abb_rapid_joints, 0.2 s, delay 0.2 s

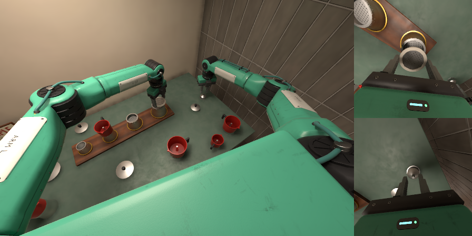R joints 57 43 -64 60 69 -80 24, 691 -446 60, 0 1 -100, -19 -98 -1, 30. L joints 80 -6 -100 54 -92 76 99, 653 -123 133, 0 -1 -100, 61 -79 1, 74. Torso joints 790. Base. Camera 124 -29 719, 53 -20 -82, -36 -93 0
T_ROB_R: MoveAbsJ [57.1,43.4,-64.2,60.2,69.1,-80.0,24.3], vmax, fine, tool0;
T_ROB_R: g_MoveTo 29.9;
T_ROB_L: MoveAbsJ [80.3,-6.1,-100.3,54.3,-92.5,76.3,99.2], vmax, fine, tool0;
T_ROB_L: g_MoveTo 73.8;
Set_torso [789.7];
Set_base [0.0,0.0,0.0];

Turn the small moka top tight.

T_ROB_R: MoveAbsJ [55.7,42.4,-64.2,58.2,68.6,-78.0,23.3], vmax, fine, tool0;
T_ROB_L: MoveAbsJ [78.3,-6.3,-101.0,51.0,-93.1,74.6,96.4], vmax, fine, tool0;
T_ROB_L: g_MoveTo 64.3;
